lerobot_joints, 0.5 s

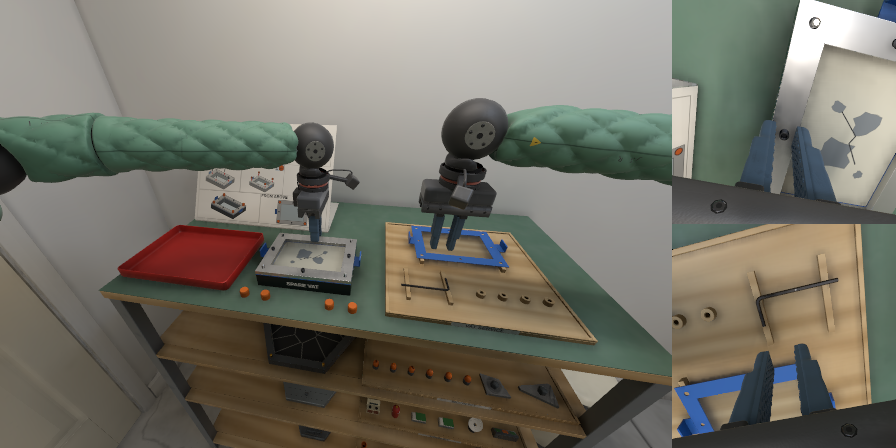R joints 120 66 -100 135 -69 94 -94, 512 -271 102, 0 0 -100, 29 96 0, 20. L joints 107 28 -96 112 105 -86 157, 649 -29 54, 0 0 -100, -96 28 0, 16. Torso joints 457. Base. Camera 150 -14 380, 85 -11 -51, -13 -99 0
{"right_j1.pos": 120.3, "right_j2.pos": 65.7, "right_j3.pos": -100.1, "right_j4.pos": 135.4, "right_j5.pos": -69.3, "right_j6.pos": 93.7, "right_j7.pos": -93.9, "right_grip.pos": 18, "left_j1.pos": 107.2, "left_j2.pos": 28.1, "left_j3.pos": -95.9, "left_j4.pos": 112.3, "left_j5.pos": 104.7, "left_j6.pos": -86.4, "left_j7.pos": 156.9, "left_grip.pos": 14, "t1.pos": 456.7, "forward.pos": 0.0, "left.pos": 0.0, "turn_left.pos": 0.0}

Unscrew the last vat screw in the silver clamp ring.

{"right_j1.pos": 120.4, "right_j2.pos": 65.7, "right_j3.pos": -100.1, "right_j4.pos": 135.4, "right_j5.pos": -69.2, "right_j6.pos": 93.7, "right_j7.pos": -93.9, "right_grip.pos": 18, "left_j1.pos": 105.2, "left_j2.pos": 28.2, "left_j3.pos": -93.5, "left_j4.pos": 112.5, "left_j5.pos": 103.2, "left_j6.pos": -88.3, "left_j7.pos": 126.2, "left_grip.pos": 14, "t1.pos": 456.3, "forward.pos": -0.1, "left.pos": 0.0, "turn_left.pos": 0.0}
